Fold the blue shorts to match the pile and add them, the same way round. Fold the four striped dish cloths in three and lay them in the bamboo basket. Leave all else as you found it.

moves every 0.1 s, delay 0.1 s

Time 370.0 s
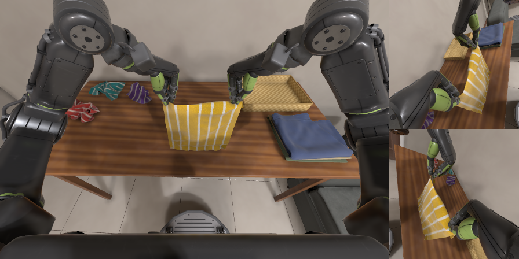C552 R533564326500600500434499575000t513543624i521548625m503550627r487546622l472549609e607563296 L486564327501600500433500426000t515463625i520448626m503450626r487453622l472451609e411564303 E500552

hold
R500504499 L500503498
R500509499 L500509499e494501496
R500517499499500500500 L500517500e487501492
R499524500 L500523501500499500500
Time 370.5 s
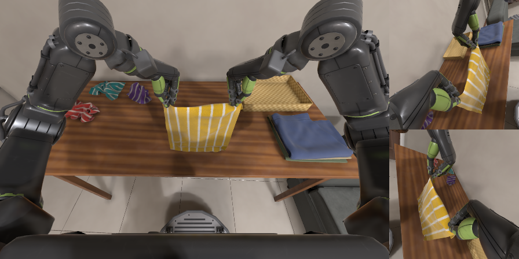C552 R533567326500600500434499575000t513543624i521548625m503550627r487546622l472549609e607565295 L486567327500600500433500426000t515463625i520448626m503450626r487453622l472451609e409565302 E500552

R499526502500501500500 L500526502500498500500
R499525504501502500500 L501524504501498500500
R500522509502504500500 L501522510502496500500
R500520515503506500500 L500520516503494500500
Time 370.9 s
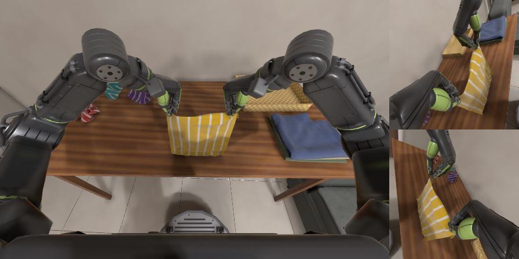C552 R532578328500600500436500576000t513543624i521548625m503550627r487546622l472549609e609571292 L486578329500600501435501424000t515463625i520448626m503450626r487453622l472451609e406569299 E500552

R500519520503507500500 L499519520504493500500
R500518522503507500500 L499517522504493500500
R500516523504507500500 L500516523503493499500
R500516522503507500500 L500515523503494499500
